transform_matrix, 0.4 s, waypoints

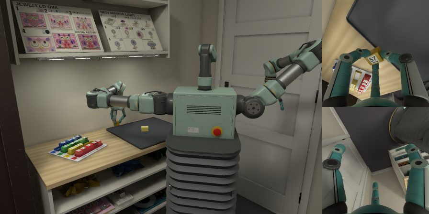R 347 -362 238, 0 0 -100, 0 100 0, 142, tips 0 -82 147, 71 41 147, -71 41 147. L 351 587 100, -1 13 -99, 58 -80 -11, 28, tips 0 22 146, 20 -11 146, -19 -11 146. Base. Camera -1050 -6 584, 95 19 -25, 20 -98 -1
right matrix: -1.000 0.000 -0.002 0.347 0.000 1.000 0.001 -0.362 0.002 0.001 -1.000 0.238; gripper: 0.142; thumb: 0.000 -0.082 0.147; index: 0.071 0.041 0.147; middle: -0.071 0.041 0.147
left matrix: 0.812 0.584 -0.005 0.351 0.579 -0.804 0.133 0.587 0.074 -0.111 -0.991 0.100; gripper: 0.028; thumb: 0.000 0.022 0.146; index: 0.020 -0.011 0.146; middle: -0.019 -0.011 0.146
base: 0.000 0.000 0.000

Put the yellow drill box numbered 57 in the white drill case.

right matrix: -1.000 -0.001 -0.001 0.347 -0.001 1.000 0.002 -0.362 0.001 0.002 -1.000 0.238
left matrix: 0.563 0.824 -0.068 0.213 0.824 -0.551 0.133 0.649 0.072 -0.131 -0.989 0.094; gripper: 0.014; thumb: 0.000 0.018 0.145; index: 0.011 -0.008 0.143; middle: -0.011 -0.007 0.143
base: 0.000 0.000 -0.001
